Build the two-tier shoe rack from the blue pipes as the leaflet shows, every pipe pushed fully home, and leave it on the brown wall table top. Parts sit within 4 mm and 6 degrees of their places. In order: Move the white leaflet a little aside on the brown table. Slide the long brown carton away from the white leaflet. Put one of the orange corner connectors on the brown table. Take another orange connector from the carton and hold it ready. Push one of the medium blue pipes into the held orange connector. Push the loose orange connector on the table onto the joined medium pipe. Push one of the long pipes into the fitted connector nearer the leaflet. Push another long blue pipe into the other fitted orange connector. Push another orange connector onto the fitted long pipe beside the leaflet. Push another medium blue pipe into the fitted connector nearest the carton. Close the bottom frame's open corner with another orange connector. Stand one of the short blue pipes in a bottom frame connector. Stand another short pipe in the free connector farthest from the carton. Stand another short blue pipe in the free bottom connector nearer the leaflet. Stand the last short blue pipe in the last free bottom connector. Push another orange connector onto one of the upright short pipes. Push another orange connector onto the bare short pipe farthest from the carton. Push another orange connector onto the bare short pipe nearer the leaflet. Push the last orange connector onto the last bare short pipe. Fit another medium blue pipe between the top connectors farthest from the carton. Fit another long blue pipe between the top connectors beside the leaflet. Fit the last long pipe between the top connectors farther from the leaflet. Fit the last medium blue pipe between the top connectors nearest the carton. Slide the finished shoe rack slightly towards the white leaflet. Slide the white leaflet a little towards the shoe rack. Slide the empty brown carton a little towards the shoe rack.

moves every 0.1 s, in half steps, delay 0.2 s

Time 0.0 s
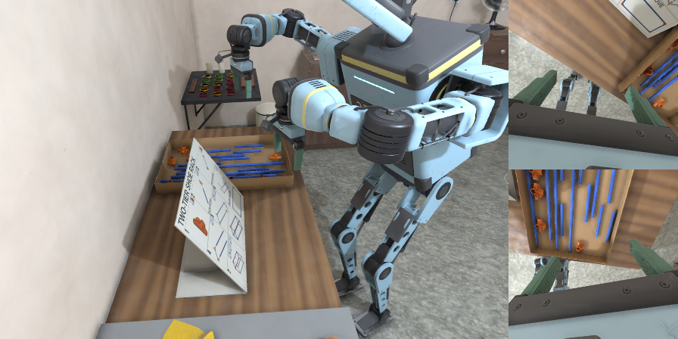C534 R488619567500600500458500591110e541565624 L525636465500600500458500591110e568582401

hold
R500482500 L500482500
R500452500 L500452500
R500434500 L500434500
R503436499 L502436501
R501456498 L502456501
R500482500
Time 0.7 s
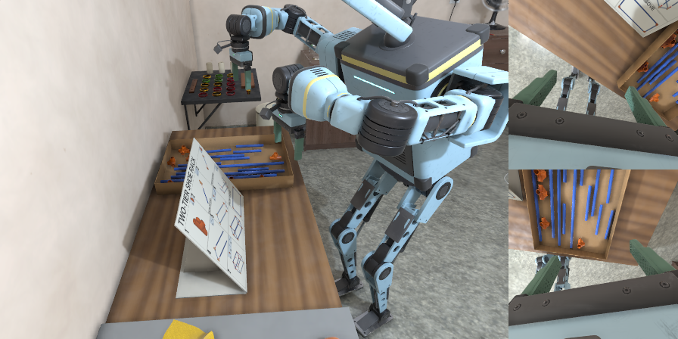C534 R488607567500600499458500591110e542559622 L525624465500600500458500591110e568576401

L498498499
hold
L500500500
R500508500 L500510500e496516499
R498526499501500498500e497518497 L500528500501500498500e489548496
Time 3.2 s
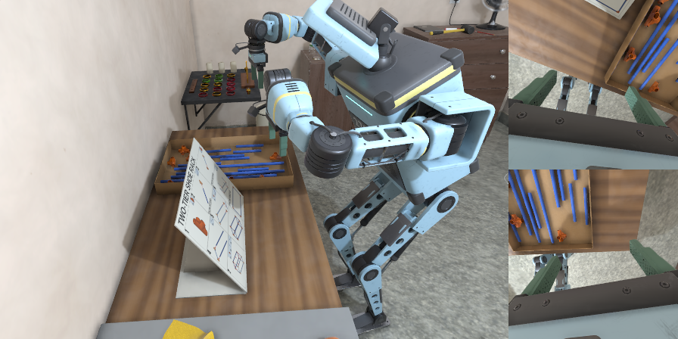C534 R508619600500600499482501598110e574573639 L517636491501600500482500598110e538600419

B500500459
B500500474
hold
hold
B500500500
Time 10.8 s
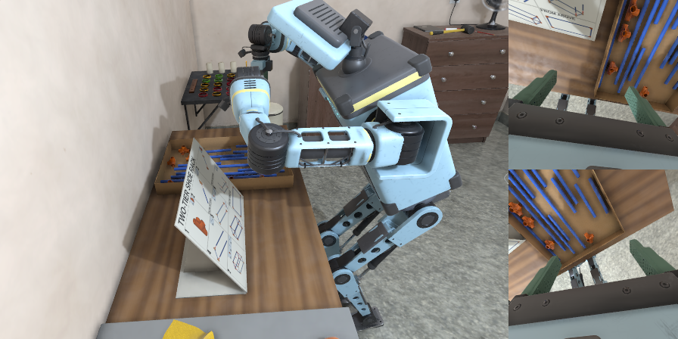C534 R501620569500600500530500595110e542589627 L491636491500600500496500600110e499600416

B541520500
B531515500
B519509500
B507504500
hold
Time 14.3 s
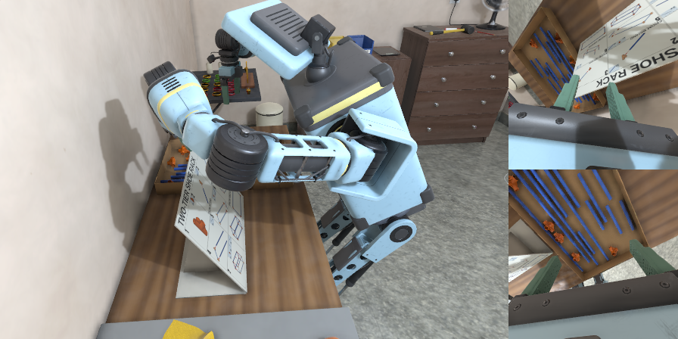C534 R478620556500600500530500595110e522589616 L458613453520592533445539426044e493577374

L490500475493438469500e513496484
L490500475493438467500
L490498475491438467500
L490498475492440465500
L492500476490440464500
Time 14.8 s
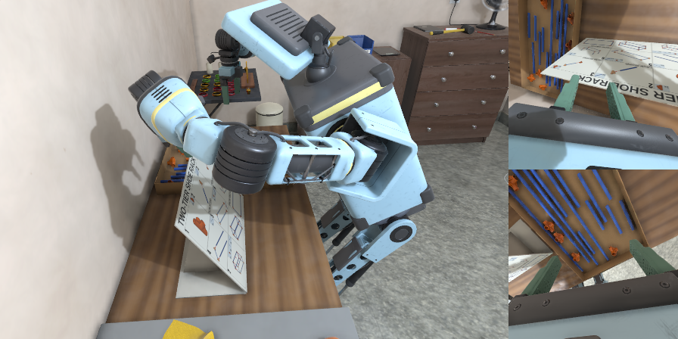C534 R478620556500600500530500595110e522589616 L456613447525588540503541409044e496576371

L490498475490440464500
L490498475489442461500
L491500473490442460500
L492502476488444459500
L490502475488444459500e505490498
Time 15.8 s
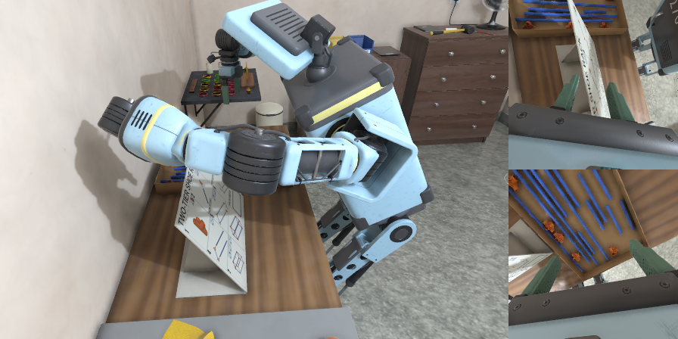C534 R478620556500600500530500595110e522589616 L450613432534576556594476475044e500574366

L498546489491470473500
L505550504495484485500
L511542517
L509524514
L502508505
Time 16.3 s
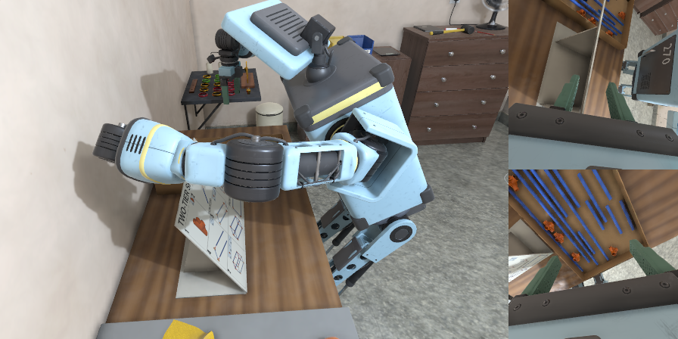C534 R478620556500600500530500595110e522589616 L450623430537572559587451505044e500578365

hold
L500500500
L502502501
L507512509500498500500
L514522518500496500500
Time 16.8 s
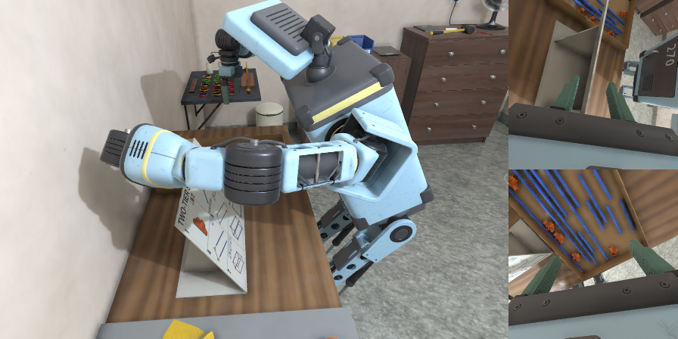C534 R478620556500600500530500595110e522589616 L451625431537572559587451504044e500578364

L515526521
L514524518
L512522518
L509520516
L506512511
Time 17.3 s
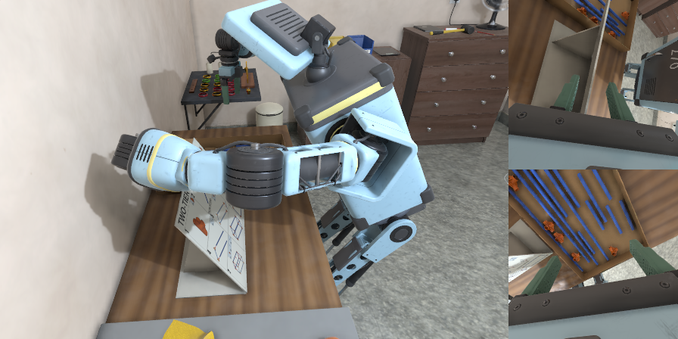C534 R478620556500600500530500595110e522589616 L454631436536572560587452506044e500580363

L503504503
hold
L500500500500500500460
L500500500500500500460
L500500500500500500460
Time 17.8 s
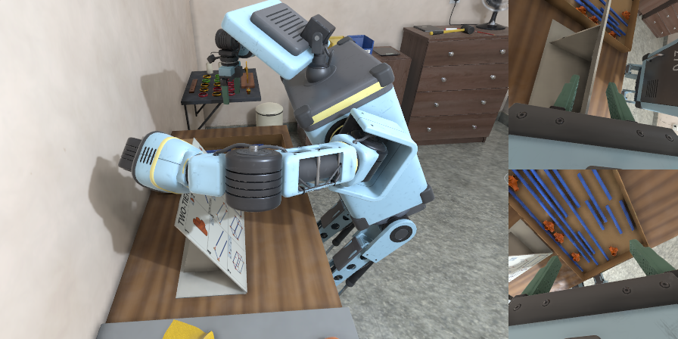C534 R478620556500600500530500595110e522589616 L456633438536572560587451506044e500581363

hold
hold
hold
hold
hold
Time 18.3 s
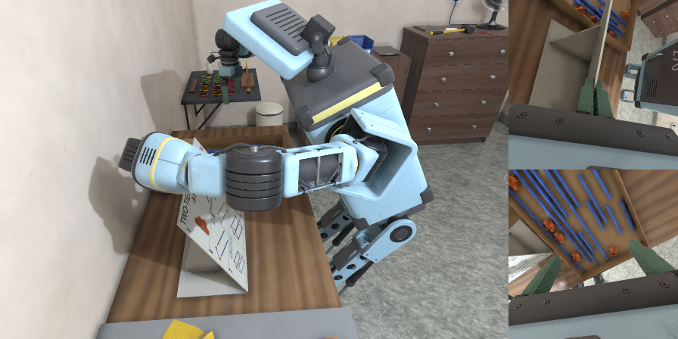C534 R478620556500600500530500595110e522589616 L456633438536571560587451505003e500581363

hold
L491482501
L483468500
L461474500499502502500e480488531
L442492501
L444506502501502498500
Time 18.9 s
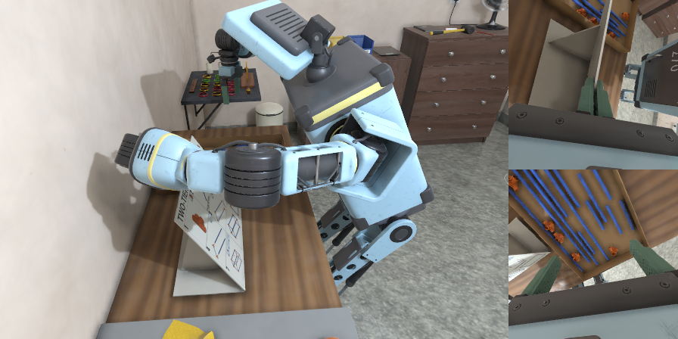C534 R478620556500600500530500595110e522589616 L453629438536572559587452506003e498579367

L463512501
L483518500
L496520500
L500514500
hold
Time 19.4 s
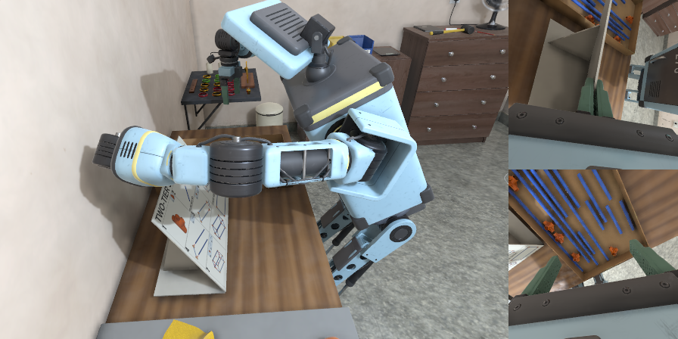C534 R478620556500600500530500595110e522589616 L442632438537572559588452505003e492583374

hold
hold
L503502499497500501537
hold
hold
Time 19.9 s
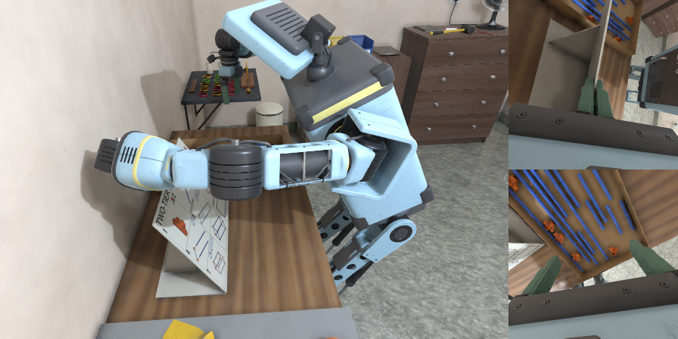C534 R478620556500600500530500595110e522589616 L442633438537571560587451504003e492583374

hold
hold
hold
R499504502500500500460 L498498499
R493524517500496500460 L493488491
R489546534500490500460 L488478482
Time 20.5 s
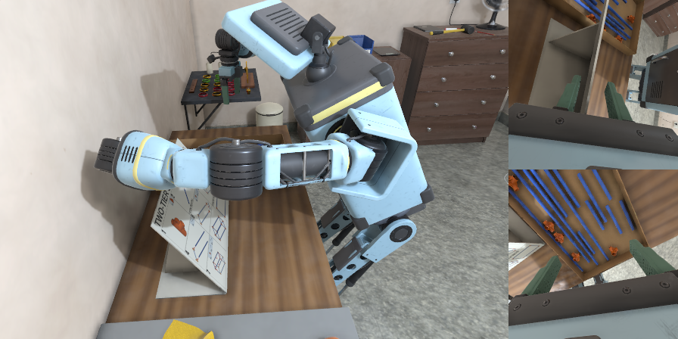C534 R478620556500600500530500595110e522589616 L442633438537572559587452505040e492583374

R484564547500486500460 L485472477
R481576555500484500462 L485470477
R480580557500484500500 L487472478
R479580559501484503500 L490478481
R479580559501484503500 L494488489
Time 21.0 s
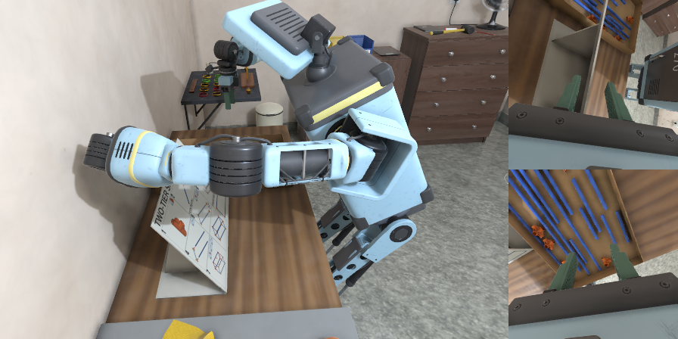C534 R474636568501600499519500598038e530597620 L439626432537572559587452505040e492581375

R479580559502484501500 L497496497
R479580559502484501500
R480578557500484500500
R482576551500486500500
R485570544501488503500
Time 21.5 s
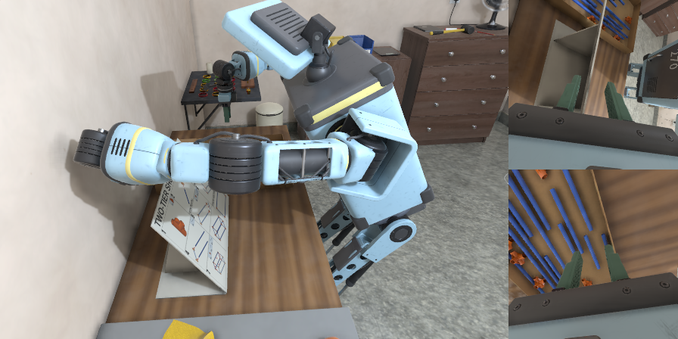C534 R469656582500600500505500600036e536602622 L438624430537572559587452505040e491581375

R492560527
R496550509
R498546499500498500500
R500544500
R499540502
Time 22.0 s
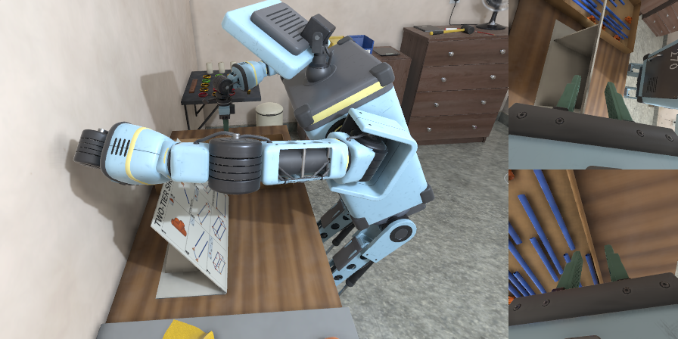C534 R466675591500600500496500600036e535605622 L438624430537572559587452505040e491581375

R500534500
R501520498
hold
hold
R500498500500502500464
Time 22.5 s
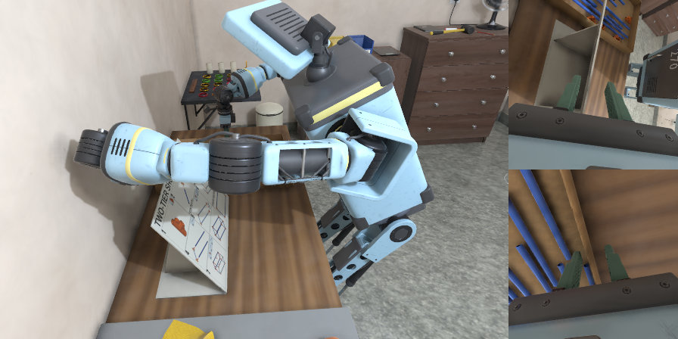C534 R466684591500600500495500600036e534606621 L438624430537572559587452505040e491581375

hold
R500500500
hold
hold
R501500503500500500500
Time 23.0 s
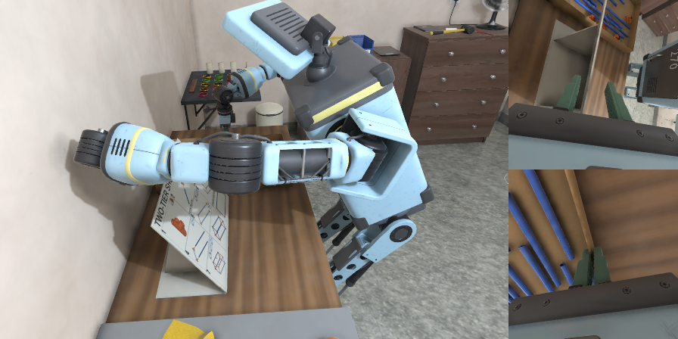C534 R466684591500600500496500600003e534606621 L438624430537572559587452505040e491581375

hold
R500500500
hold
hold
R500500511
R500500523
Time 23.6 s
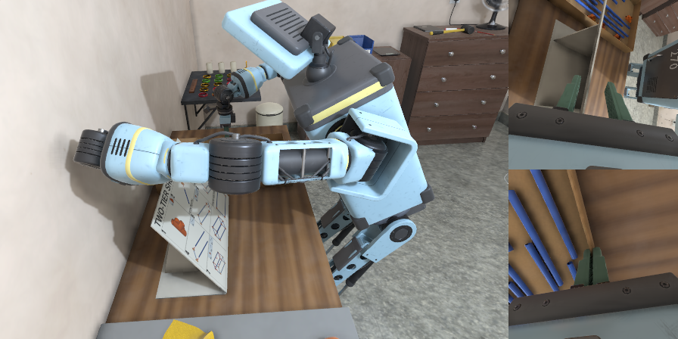C534 R466684591500600500495500600002e534606621 L438624430537572559587452505040e491581375

R499500530
R497500529
R497500529
R500500528
R500500528
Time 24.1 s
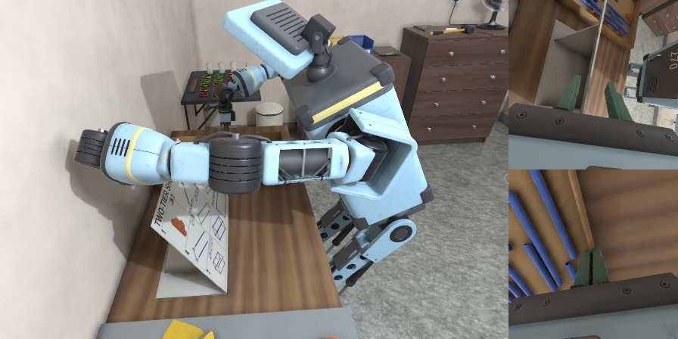C534 R466684598500600500495500600002e536606622 L438624430537572559587452505040e491581375

R498500527
R498500516
hold
R500500500
hold
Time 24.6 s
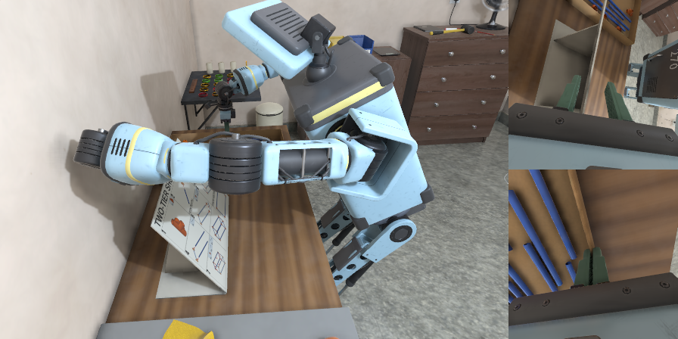C534 R466684603500600500495500600002e537606622 L438624430537572559587452505040e491581375

R500500500500500500524
hold
hold
hold
R500496500 L500496500502502501500
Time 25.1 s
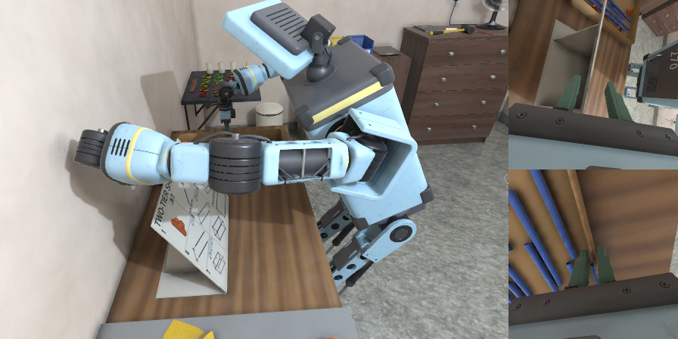C534 R466684604500600500495500600026e537606622 L438624430537572559587452505040e491581375

R500478500 L503476499502506505500
R500460500 L508458495504512512500
R500450500 L518462488507528526500
R500452500 L526480482511544539500
R501472498 L529492479513552544500
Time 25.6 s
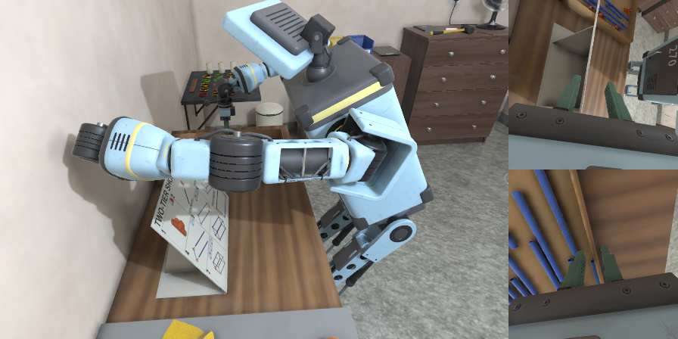C534 R466678604500600500495500600026e539605623 L439618430536573558591458497040e493578373

R501492498 L529496479515554544500
L529498481513554544500
L529498481511554543500
L529498479510556540500
L529500479511558539500e525498473
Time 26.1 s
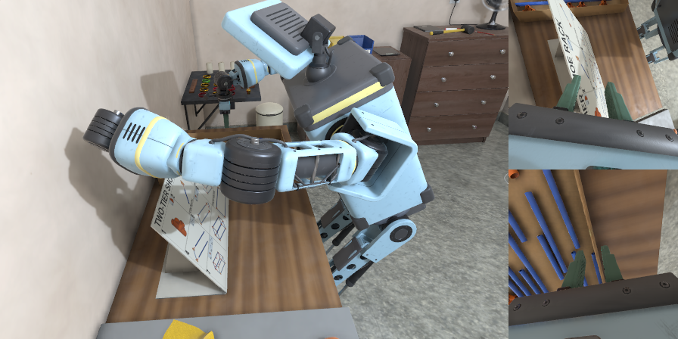C534 R466672603500600500495500600026e540605623 L447616424531580551585500448040e501578363

L529502479509558538500e525500473
L529502479509560538500
L529502479508560535500
L529502479508560535500
L529502479507562533500
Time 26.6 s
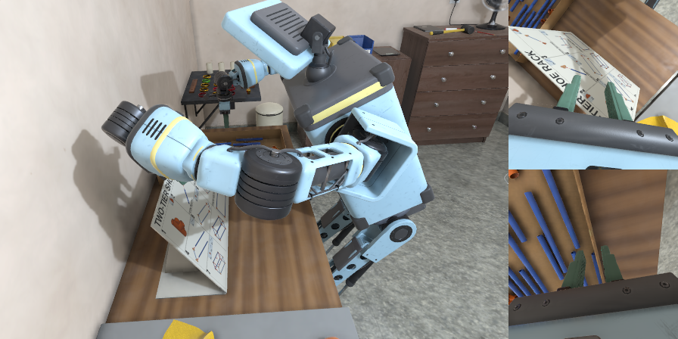C534 R466673603500600500495500600026e540605623 L455616418526586543539531413040e507580356

L529502479505562532500
L529500481506562530500
L529500479506564530500e525504480
L529502479504564529500
L529500479503564527500
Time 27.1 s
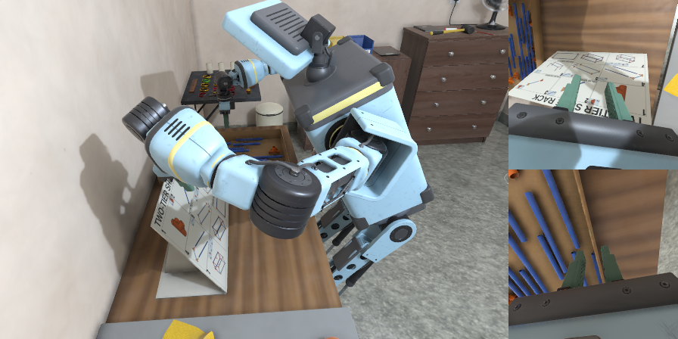C534 R466673603500600500495500600026e540605623 L463617413522591535480539410040e512583351

L529502479503566525500
L529502481503566525500
L529502479501566524500
L529500479500566523500e525506484
L529500479498566521500e525502486
